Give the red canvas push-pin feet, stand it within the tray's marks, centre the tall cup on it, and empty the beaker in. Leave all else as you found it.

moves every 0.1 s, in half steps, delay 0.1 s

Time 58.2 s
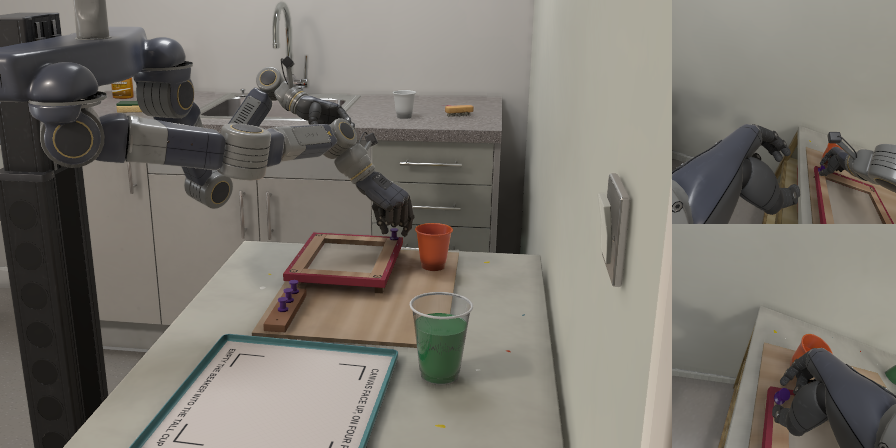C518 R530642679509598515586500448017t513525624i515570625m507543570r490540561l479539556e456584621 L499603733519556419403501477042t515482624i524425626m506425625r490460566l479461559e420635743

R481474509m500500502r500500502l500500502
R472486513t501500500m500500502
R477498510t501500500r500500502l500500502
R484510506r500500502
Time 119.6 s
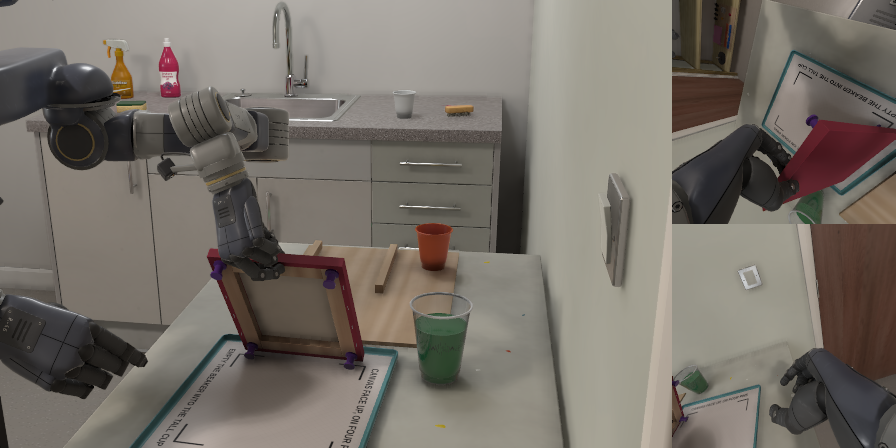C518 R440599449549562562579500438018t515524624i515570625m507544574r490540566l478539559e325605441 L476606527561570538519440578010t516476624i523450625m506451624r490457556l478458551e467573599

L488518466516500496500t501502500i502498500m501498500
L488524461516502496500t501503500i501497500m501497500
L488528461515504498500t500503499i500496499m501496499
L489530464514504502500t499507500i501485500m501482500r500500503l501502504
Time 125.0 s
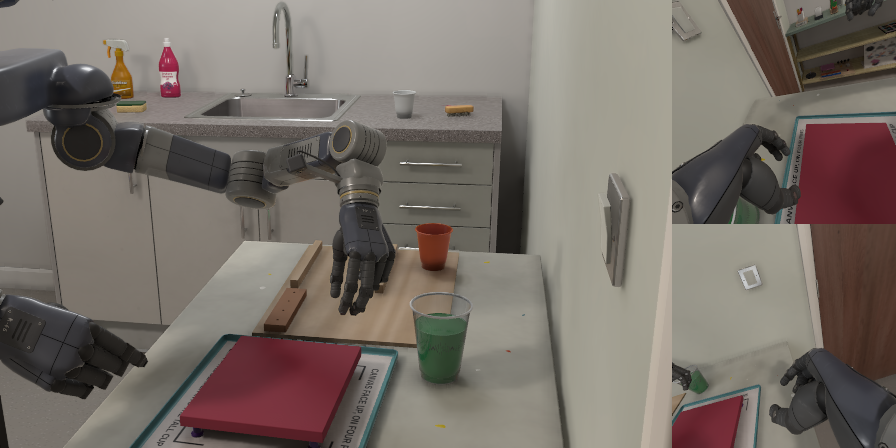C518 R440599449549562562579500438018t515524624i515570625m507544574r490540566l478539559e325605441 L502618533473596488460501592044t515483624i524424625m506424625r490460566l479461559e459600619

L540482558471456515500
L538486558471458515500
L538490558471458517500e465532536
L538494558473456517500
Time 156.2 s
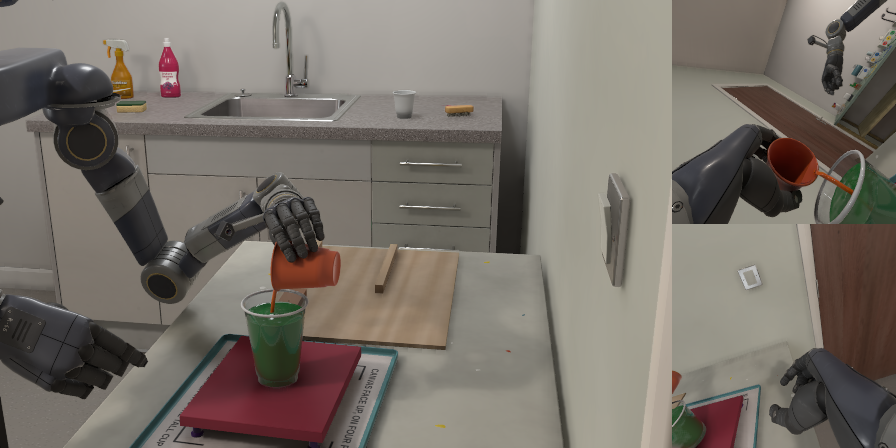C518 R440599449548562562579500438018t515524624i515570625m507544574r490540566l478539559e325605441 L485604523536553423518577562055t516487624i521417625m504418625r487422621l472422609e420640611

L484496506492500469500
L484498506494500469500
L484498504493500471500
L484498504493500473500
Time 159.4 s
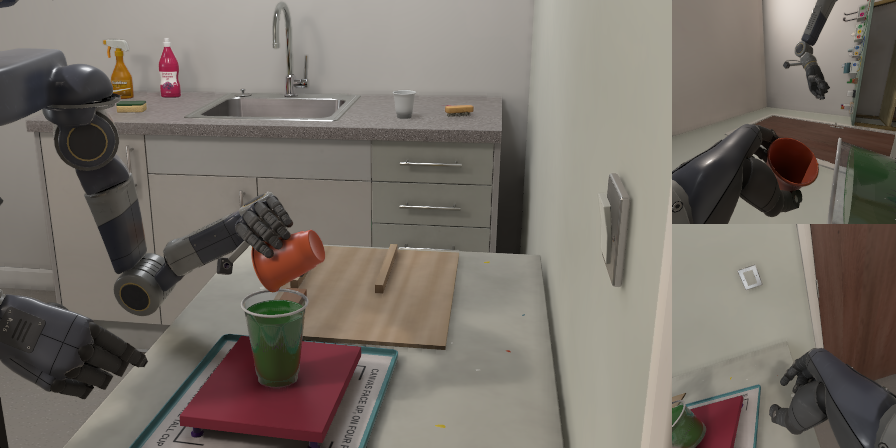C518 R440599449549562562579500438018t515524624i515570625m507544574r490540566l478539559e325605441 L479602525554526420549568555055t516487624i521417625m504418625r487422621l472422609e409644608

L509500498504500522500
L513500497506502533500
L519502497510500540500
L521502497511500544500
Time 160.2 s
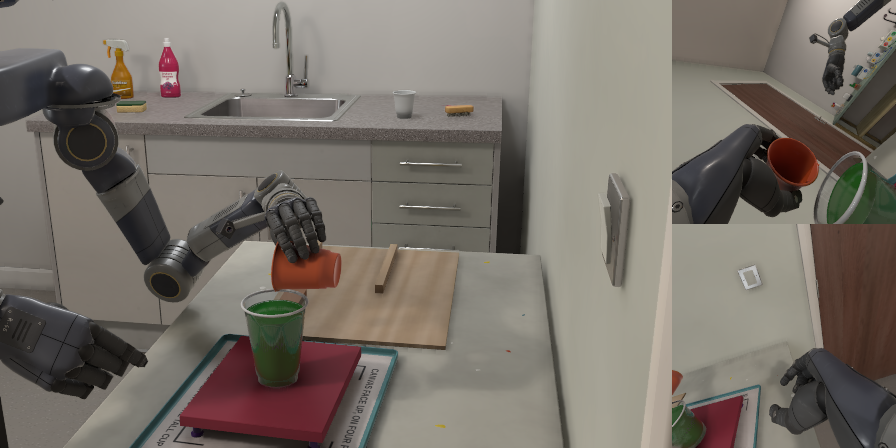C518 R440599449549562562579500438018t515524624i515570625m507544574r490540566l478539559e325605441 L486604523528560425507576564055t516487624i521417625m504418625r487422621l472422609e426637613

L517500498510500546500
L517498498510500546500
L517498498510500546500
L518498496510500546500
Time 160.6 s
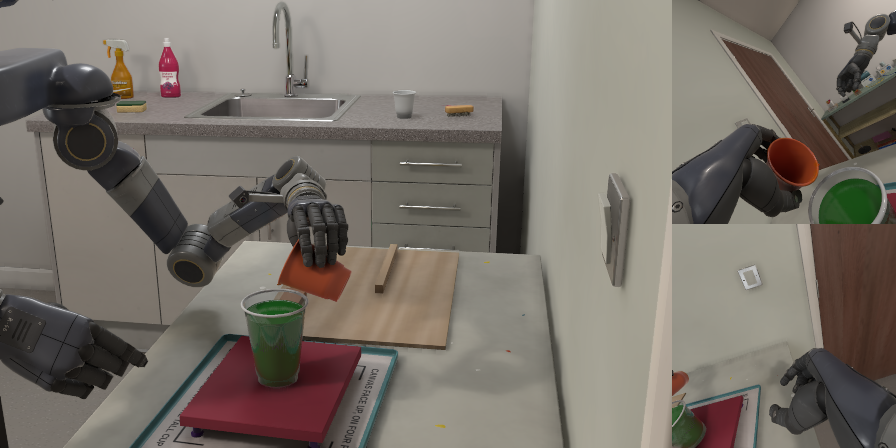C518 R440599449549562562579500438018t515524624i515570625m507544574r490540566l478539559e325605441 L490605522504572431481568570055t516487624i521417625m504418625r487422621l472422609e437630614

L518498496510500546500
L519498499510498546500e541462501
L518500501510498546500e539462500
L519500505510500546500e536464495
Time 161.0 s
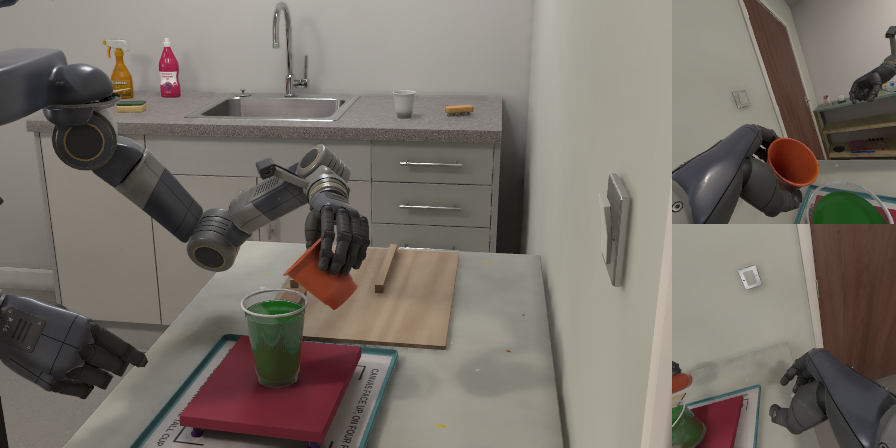C518 R440599449549562562579500438018t515524624i515570625m507544574r490540566l478539559e325605441 L493605521477574437458551575054t516487624i521417625m504418625r487422621l472422609e446622614

L521498514510500546500e533464494
L525496523510500546500e530462498
L526494534510500546500
L528494543509500544500
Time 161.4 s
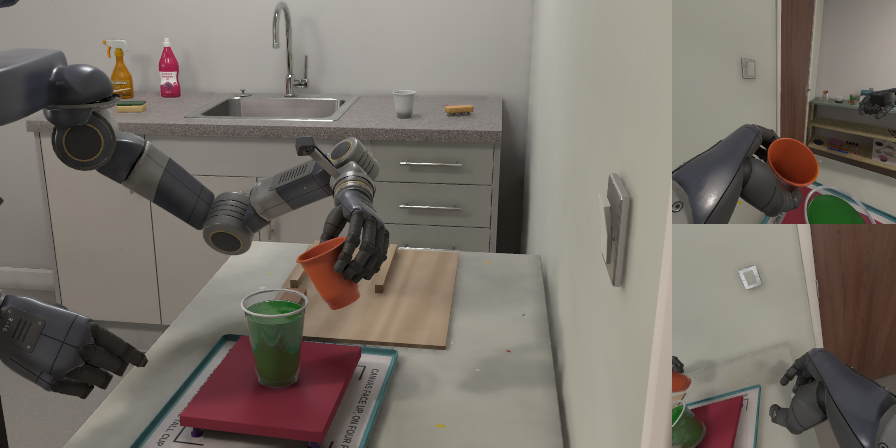C518 R440599449548562562579500438018t515524624i515570625m507544574r490540566l478539559e325605441 L497604524454567442446530578054t516487624i521417625m504418625r487422621l472422609e451616613

L526498549508496539500
L527502555507492535500
L525506567505486528500
L524512579504478518500
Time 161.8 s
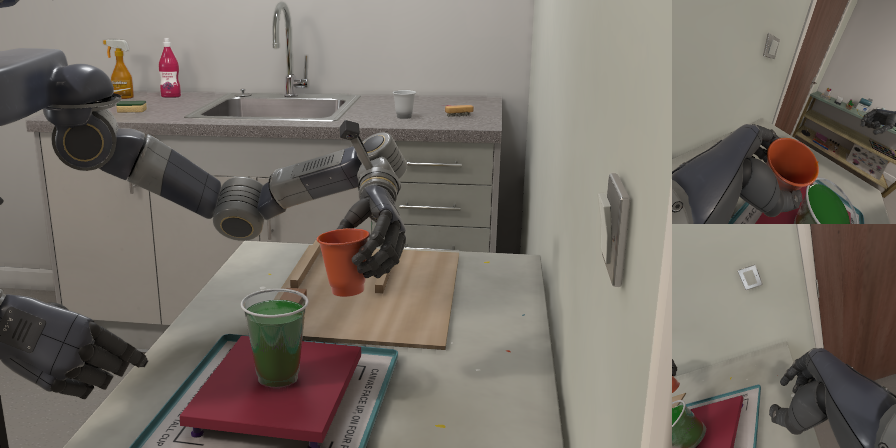C518 R440599449549562562579500438018t515524624i515570625m507544574r490540566l478539559e325605441 L503604536436552444436505577054t516487624i521417625m504418625r487422621l472422609e454610616

L521518591502470507500e467522553
L522520597499466502500e456530556
L521522599500466500500e454532548
L522524597500466500500e454530539
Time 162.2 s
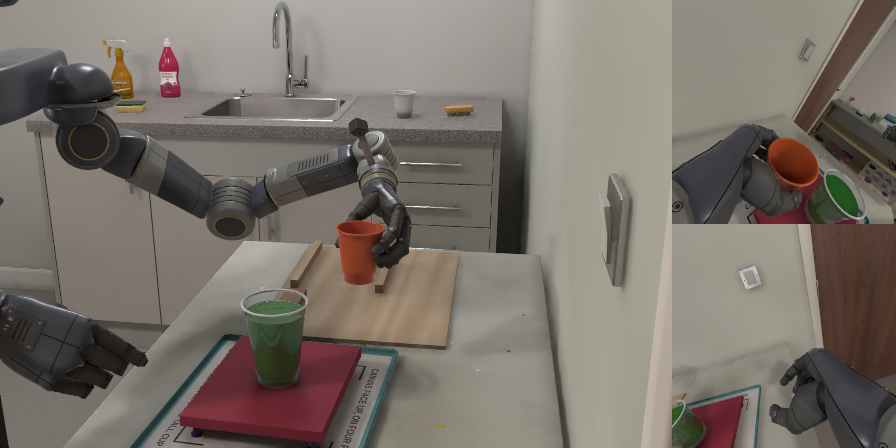C518 R440599449548562562579500438018t515524624i515570625m507544574r490540566l478539559e325605441 L508607553445549432422500562054t516487624i521417625m504418625r487422621l472422609e448614625

L522522595500464500500e453528535
L522522595500464500500e455524529
L520522596500464500500e458522524
L520522596500464500500e459520520
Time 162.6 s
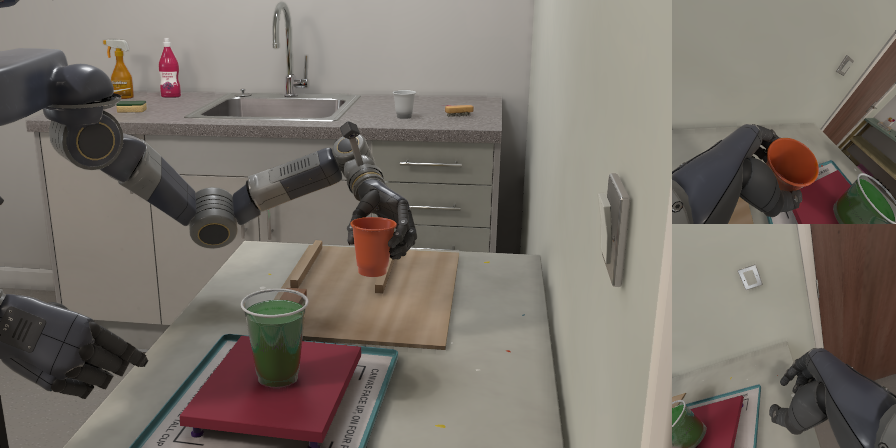C518 R440599449548562562579500438018t515524624i515570625m507544574r490540566l478539559e325605441 L514612574466549420408500539054t516487624i521417625m504418625r487422621l472422609e437621633

L520524594500466500500e464518517
L523522593501466498500e467514514
L523522593502464501500
L520522594502464501500
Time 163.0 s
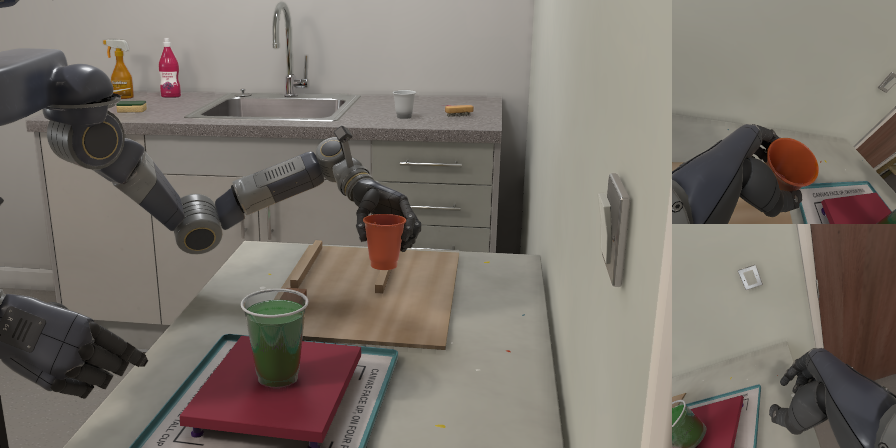C518 R441599449548562562579500438018t515524624i515570625m507544574r490540566l478539559e325605441 L521618597492549413400500509054t516487624i521417625m504418625r487422621l472422609e427625638

L518522594500464500500
L521522593500464500500
L521522591500464500500
L521522593500464500500e483504508
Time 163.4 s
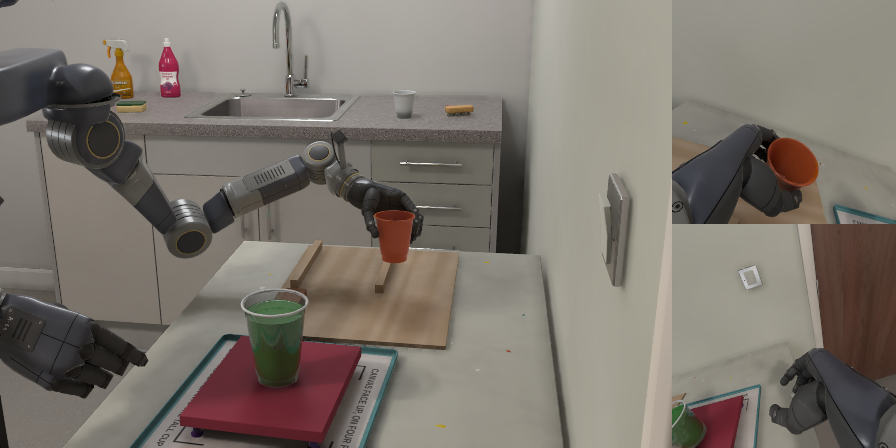C518 R440599449549562562579500438018t515524624i515570625m507544574r490540566l478539559e325605441 L527624618516549414402499481054t516487624i521417625m504418625r487422621l472422609e422628638

L521522593500464500500e487500511
L521522591501464498500
L521522591501464498500
L521522591500464500500
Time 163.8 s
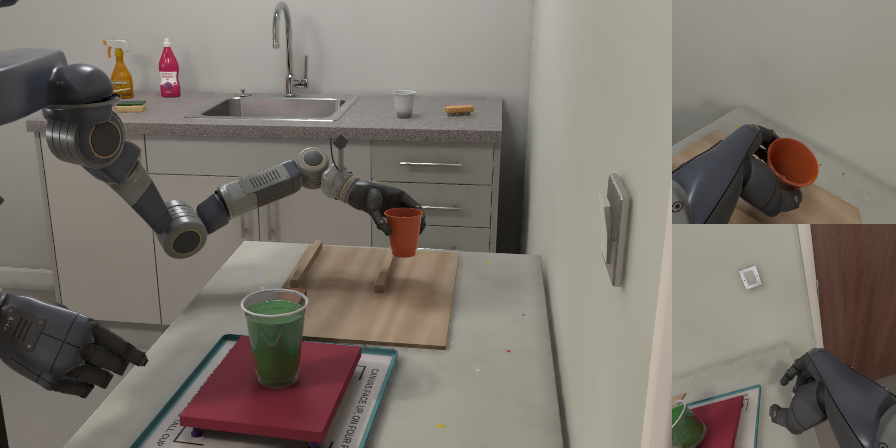C518 R440599449548562562579500438018t515524624i515570625m507544574r490540566l478539559e325605441 L532628637536549420409500458054t516487624i521417625m504418625r487422621l472422609e420628640

L521524584500466500500
L517528575502470501500
L512532555502478501500
L509534538500484500500
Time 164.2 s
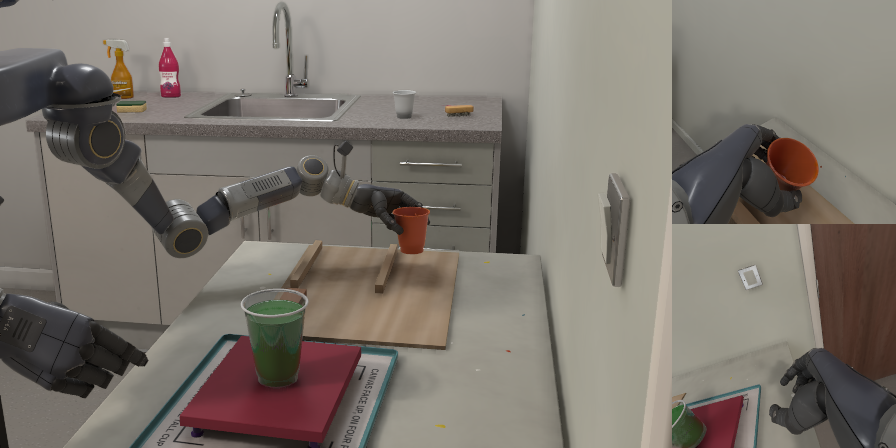C518 R441599449548562562579500438018t515524624i515570625m507544574r490540566l478539559e325605441 L538635658556549433424500435054t516487624i521417625m504418625r487422621l472422609e421628640

L504534518e498502499
L501532504
L498524501500498500500
L498516499
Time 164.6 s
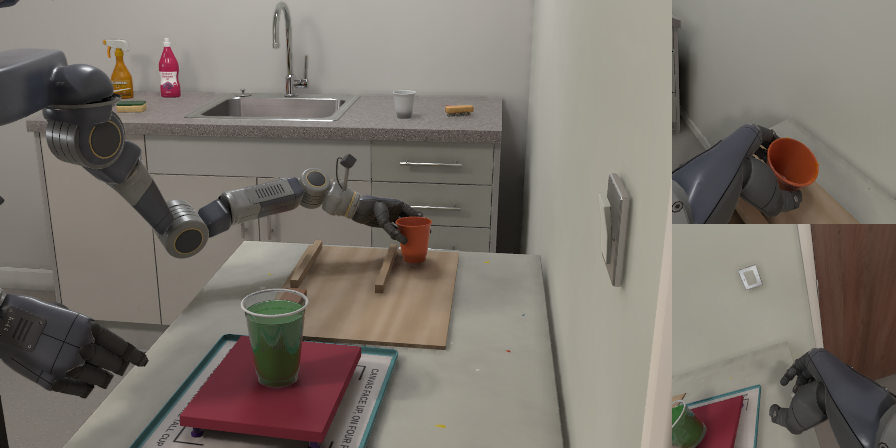C518 R441599449548562562579500438018t515524624i515570625m507544574r490540566l478539559e325605441 L539642661559549436427500432054t516487624i521417625m504418625r487422621l472422609e421628639

L498508499
L498504499
hold
hold
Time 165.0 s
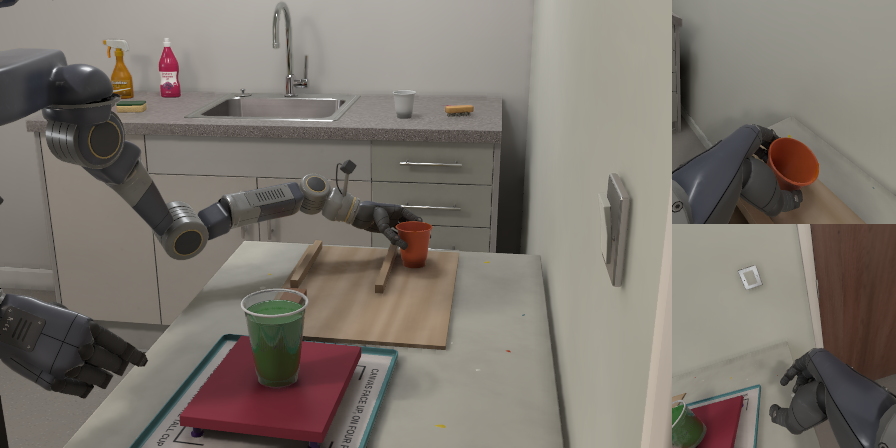C518 R440599449549562562579500438018t515524624i515570625m507544574r490540566l478539559e325605441 L539644661560549437427500431054t516487624i521417625m504418625r487422621l472422609e421628639

Lt500490499i500505500m500503500r500501500
Lt499500500i499500500m500501500r500500501
Lt500501500i500499500m500498500r500498500l500498500
Lt500502500i500497500m500497500r500497500l500497500
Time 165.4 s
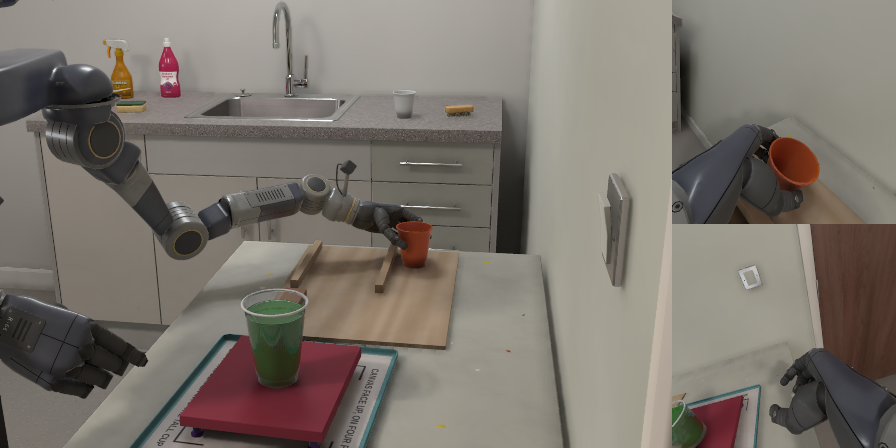C518 R440599449549562562579500438018t515524624i515570625m507544574r490540566l478539559e325605441 L539644661560549437427500431056t517488624i522416625m504418626r487422621l472422609e421628639

Lt500503500i500496500m500496500r500496499l500495500
Lt499508500i500492500m500493500r500489500l500490500
L498498499t499515500i500489500m500486500r500484500l500485497
Li500490500m500489500
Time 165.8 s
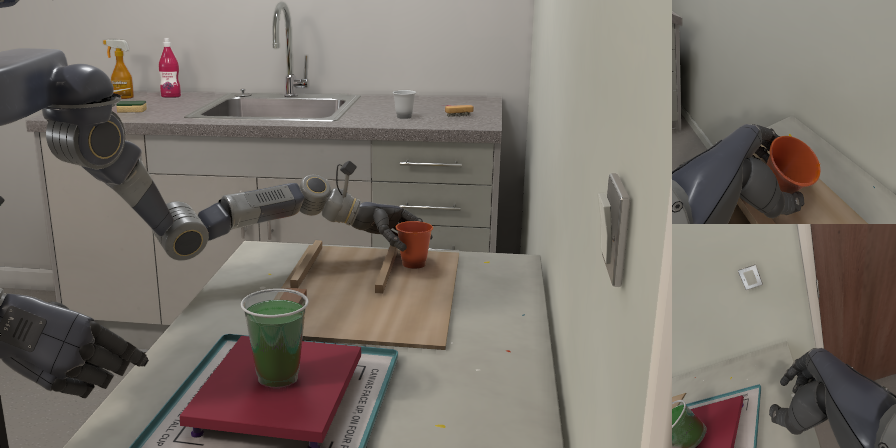C518 R441599449548562562579500438018t515524624i515570625m507544574r490540566l478539559e325605441 L539645661560549437427499431065t516493624i521411625m504413626r487416621l472415610e421628639

Lt499507500r500491500l500492496
hold
hold
hold
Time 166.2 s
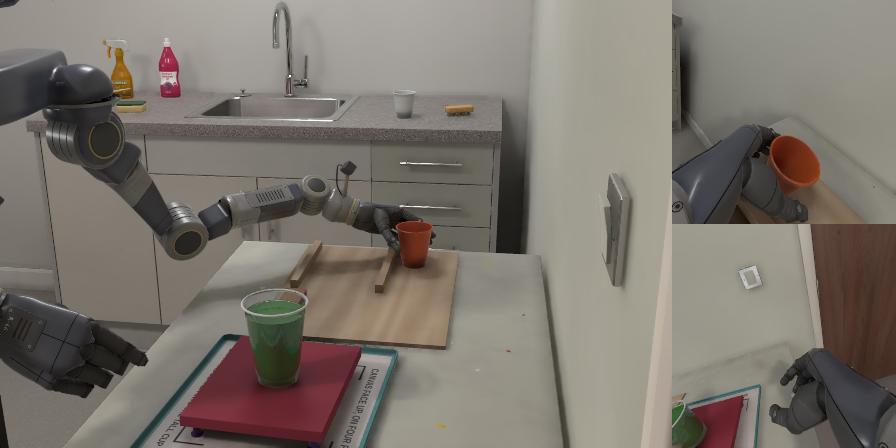C518 R441599449548562562579500438018t515524624i515570625m507544574r490540566l478539559e325605441 L539645661560549436427499431088t515505624i521401625m504402626r487402621l473405607e421628639

L495498503
L492498506
L486496515
L475492524
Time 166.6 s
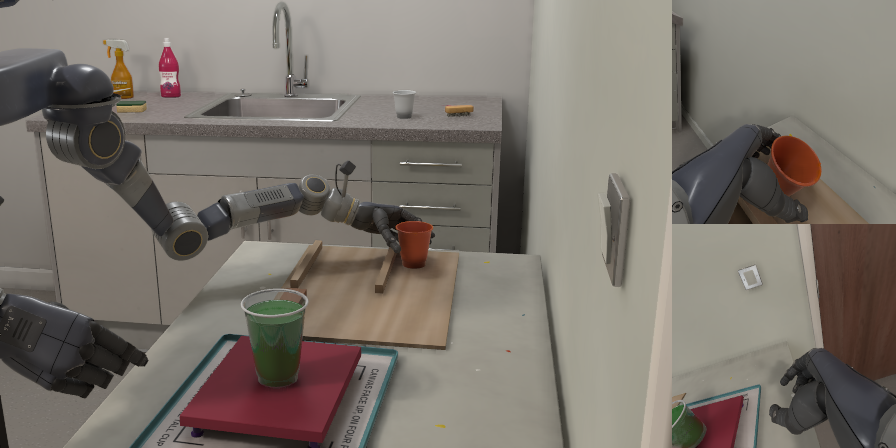C518 R441599449548562562579500438018t515524624i515570625m507544574r490540566l478539559e325605441 L538645662560549437427499431088t515505625i521401625m504402626r487401621l473405607e420629639

L466488534
L460486539
L460476541
L460462541
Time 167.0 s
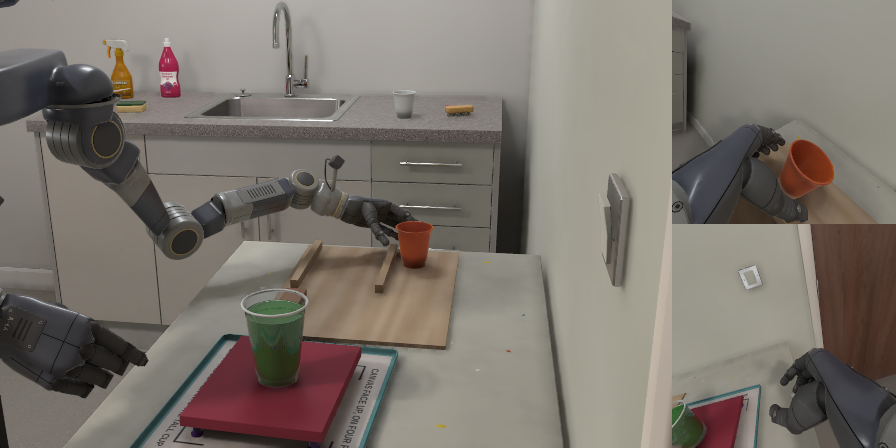C518 R440599449548562562579500438018t515524624i515570625m507544574r490540566l478539559e325605441 L531642670560549437427499431088t515505625i521401625m504402626r487401621l473405607e417629641

L460448541
L460440541
L466446534e486482527
L477462523
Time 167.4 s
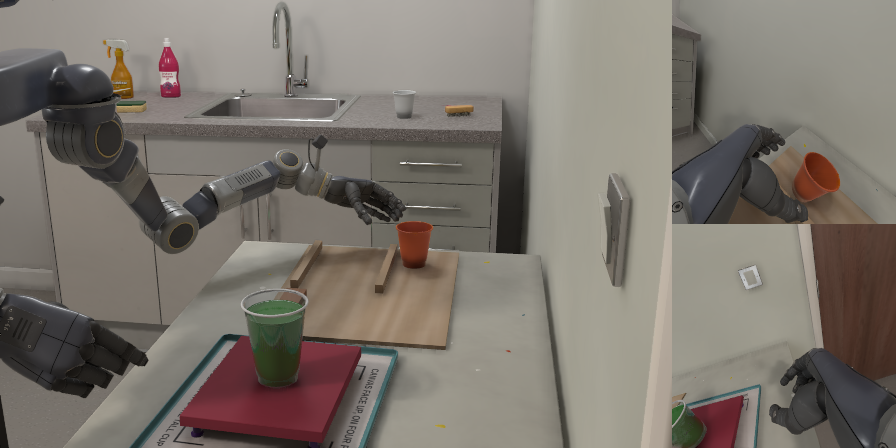C518 R441599449548562562579500438018t515524624i515570625m507544574r490540566l478539559e325605441 L523632678560549437428499431088t515505625i521401625m504402626r487401621l473405607e414627645

R498500499 L486480513
L495492505
hold
hold
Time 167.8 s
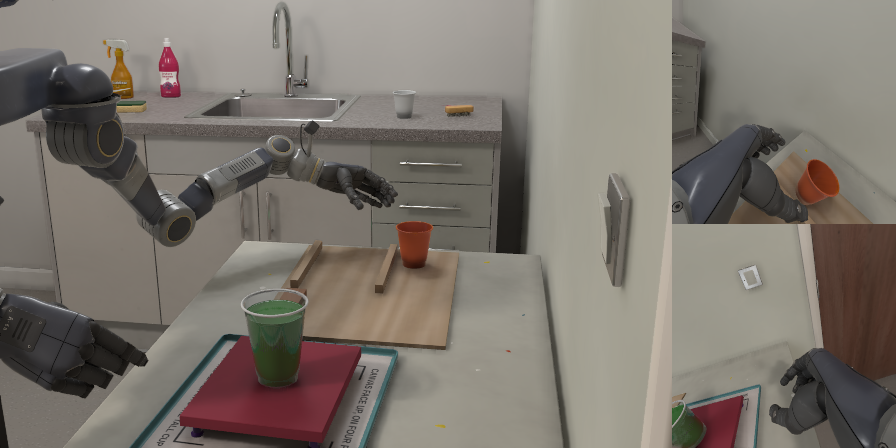C518 R441599449548562562579500438018t515524624i515570625m507544574r490540566l478539559e325605441 L520627681560549437427499431088t515505625i521401625m504402626r487401621l473405607e413625648

hold
hold
hold
L497498497
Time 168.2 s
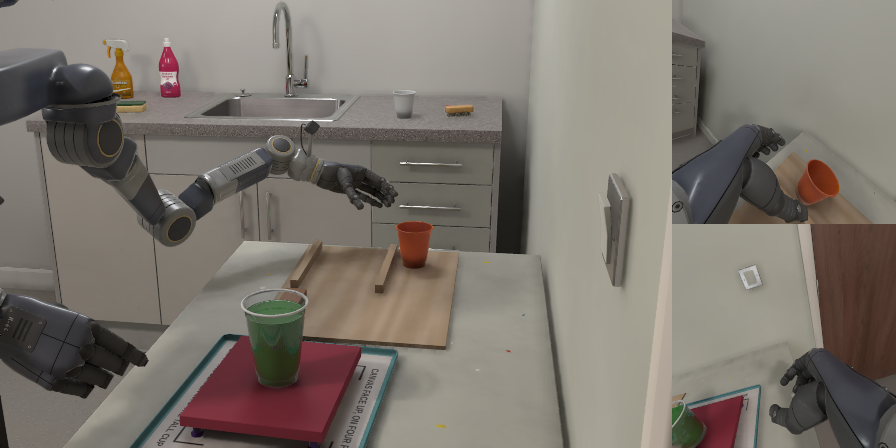C518 R441599449548562562579500438018t515524624i515570625m507544574r490540566l478539559e325605441 L520627681560549436427499431088t515505625i521401625m504402626r487401621l473405607e413625648

hold
hold
hold
hold
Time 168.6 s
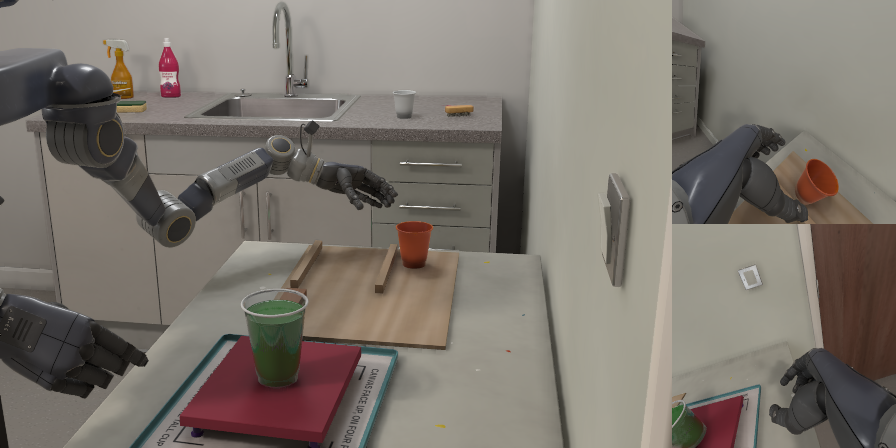C518 R441599449548562562579500438018t515524624i515570625m507544574r490540566l478539559e325605441 L520627681560549436427499431088t515505625i521401625m504402626r487401621l473405607e413625648

hold
hold
hold
hold
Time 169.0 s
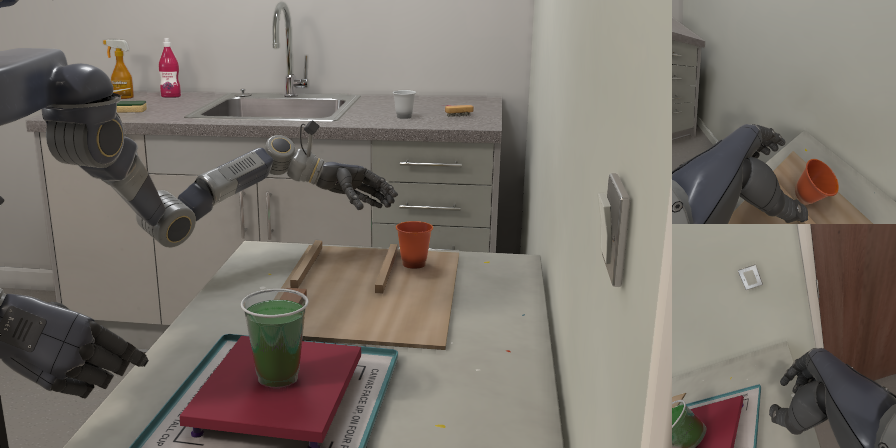C518 R441599449548562562579500438018t515524624i515570625m507544574r490540566l478539559e325605441 L520627681560549436427499431088t515505625i521401625m504402626r487401621l473405607e413625648

hold
hold
hold
hold
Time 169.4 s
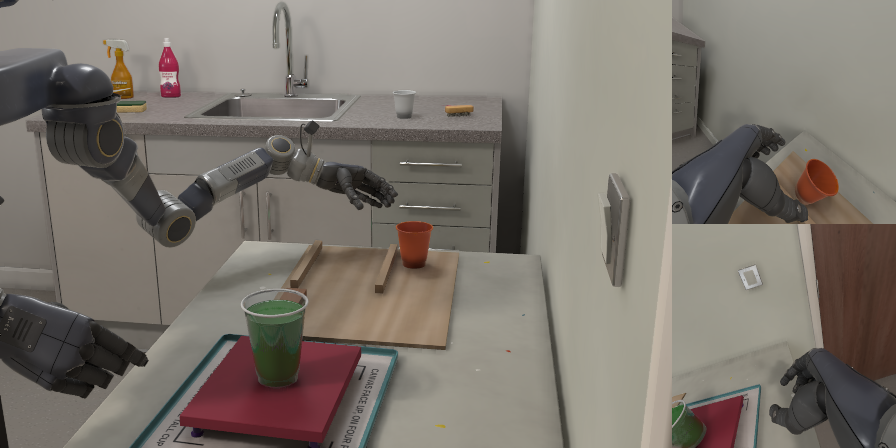C518 R441599449548562562579500438018t515524624i515570625m507544574r490540566l478539559e325605441 L520627681560549436427499431088t515505625i521401625m504402626r487401621l473405607e413625648

hold
hold
hold
hold
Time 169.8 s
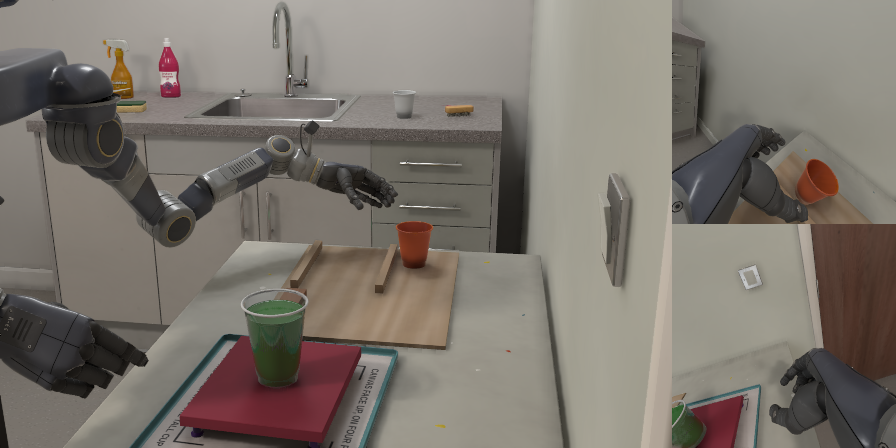C518 R441599449548562562579500438018t515524624i515570625m507544574r490540566l478539559e325605441 L520627681560549436427499431088t515505625i521401625m504402626r487401621l473405607e413625648

done
